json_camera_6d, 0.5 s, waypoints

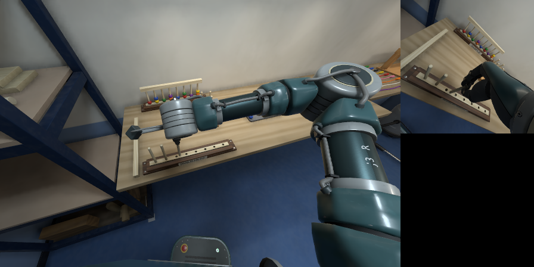R -86 24 492, 1 64 77, -29 -73 62, 2, tips 15 37 124, 23 54 125, 7 54 126, -10 41 59, -22 41 54. Base. Camera 1419, 0 -65 -76
{"arm": {"position": [-0.086, 0.024, 0.492], "rotation": [-0.958, 0.230, -0.173, -0.287, -0.733, 0.617], "gripper": 0.002, "thumb": [0.015, 0.037, 0.124], "index": [0.023, 0.054, 0.125], "middle": [0.007, 0.054, 0.126], "ring": [-0.010, 0.041, 0.059], "little": [-0.022, 0.041, 0.054]}, "base": [0.000, 0.000, 0.000]}

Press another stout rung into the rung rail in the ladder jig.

{"arm": {"position": [-0.103, 0.030, 0.498], "rotation": [-0.957, 0.231, -0.175, -0.289, -0.730, 0.619], "gripper": 0.000, "thumb": [0.015, 0.042, 0.123], "index": [0.023, 0.052, 0.125], "middle": [0.007, 0.052, 0.124], "ring": [-0.010, 0.042, 0.059], "little": [-0.021, 0.041, 0.054]}, "base": [0.000, 0.000, 0.000]}
